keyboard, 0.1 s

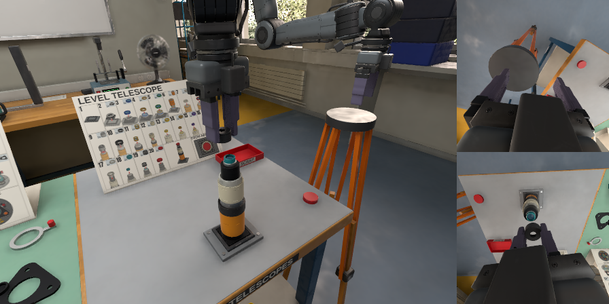R -18 166 383, 0 100 0, -75 0 -66, 32. L 383 194 663, 0 100 0, -68 0 -74, 94. Base. Camera 1272, -2 48 88, 100 4 0

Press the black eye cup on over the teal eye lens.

R> d4 f3 s3 x10
